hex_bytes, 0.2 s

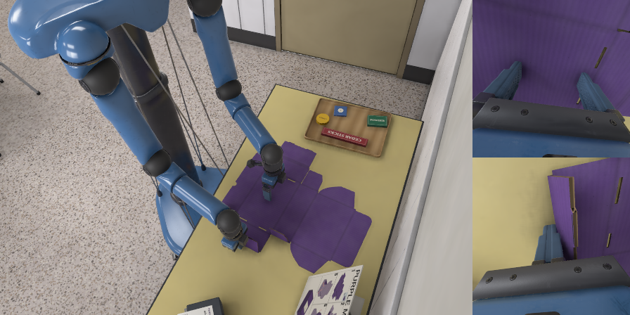R -144 1416 624, 5 100 7, 51 -8 86, 0. L -3 1414 858, 0 100 0, 51 0 86, 94. Base. Camera 2189, -9 81 58, 99 11 0

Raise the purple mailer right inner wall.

7FD8127A37B67FD803FFC800800800800800800000800800800
